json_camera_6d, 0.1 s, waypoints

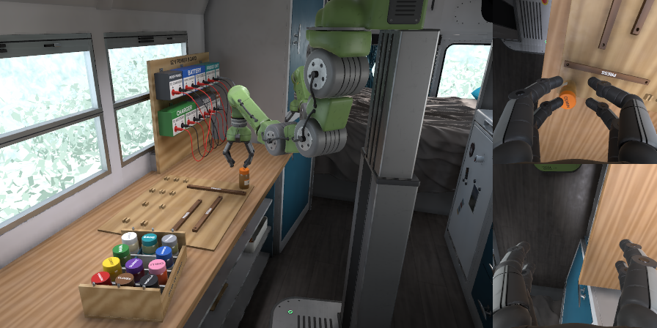R 250 -164 1692, 0 93 36, -99 -5 11, 126, tips 18 -74 147, 18 74 147, -18 74 147, -18 -74 147. L -28 -5 1373, -1 94 35, -100 -4 7, 35, tips 19 26 146, 18 -25 147, -18 -26 146, -18 26 147. Base. Camera 634, 0 -93 -37
{"right": {"position": [0.250, -0.164, 1.692], "rotation": [-0.118, 0.361, -0.925, -0.993, -0.045, 0.109], "gripper": 0.126, "thumb": [0.018, -0.074, 0.147], "index": [0.018, 0.074, 0.147], "middle": [-0.018, 0.074, 0.147], "ring": [-0.018, -0.074, 0.147]}, "left": {"position": [-0.028, -0.005, 1.373], "rotation": [-0.077, 0.351, -0.933, -0.997, -0.036, 0.069], "gripper": 0.035, "thumb": [0.019, 0.026, 0.146], "index": [0.018, -0.025, 0.147], "middle": [-0.018, -0.026, 0.146], "ring": [-0.018, 0.026, 0.147]}, "base": [0.000, 0.000, 0.000]}

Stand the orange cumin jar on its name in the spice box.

{"right": {"position": [0.250, -0.164, 1.692], "rotation": [-0.118, 0.361, -0.925, -0.993, -0.042, 0.110], "gripper": 0.126, "thumb": [0.018, -0.074, 0.147], "index": [0.018, 0.074, 0.147], "middle": [-0.018, 0.074, 0.147], "ring": [-0.018, -0.074, 0.147]}, "left": {"position": [-0.014, -0.006, 1.414], "rotation": [-0.078, 0.361, -0.929, -0.997, -0.038, 0.069], "gripper": 0.035, "thumb": [0.018, 0.027, 0.146], "index": [0.018, -0.025, 0.147], "middle": [-0.018, -0.026, 0.146], "ring": [-0.018, 0.025, 0.147]}, "base": [0.000, 0.000, 0.000]}
